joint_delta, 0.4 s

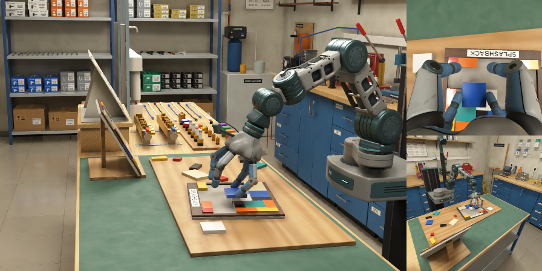R joints -72 58 27 96 11 33 149, 625 226 86, 43 -6 -90, -73 -62 -30, 82, tips 0 -50 157, 50 0 158, 0 51 157, -51 0 157. Torso joints 576. Base. Camera 1061 1698 563, -24 -95 -22, -97 24 1

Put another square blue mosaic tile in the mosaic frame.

R540430572402527526518486t500499500i501500500m500490498r511500498 B500500500
